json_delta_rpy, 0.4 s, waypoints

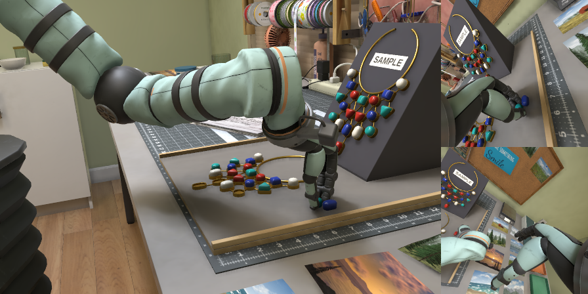R 464 55 325, 0 0 -100, 100 0 0, 81, tips 13 -10 103, 18 89 104, 3 90 105. L 547 182 23, 0 -1 -100, -56 -83 0, 10, tips 13 -26 105, 18 -48 106, 3 -50 106. Camera 485 -395 286, -11 95 -30, 99 10 -7

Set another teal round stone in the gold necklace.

{"right": {"position": {"x": 0.2, "y": 0.1, "z": -0.1}, "rotation": {"roll": 0.0, "pitch": 0.1, "yaw": 0.0}}, "left": {"position": {"x": 0.8, "y": -0.3, "z": 2.4}, "grip": 0.00, "thumb": {"thumb_x": 0.0, "thumb_y": -7.6, "thumb_z": -1.5}, "index": {"index_x": -1.0, "index_y": 1.5, "index_z": -1.1}, "middle": {"middle_x": 1.0, "middle_y": 4.3, "middle_z": -0.6}}}
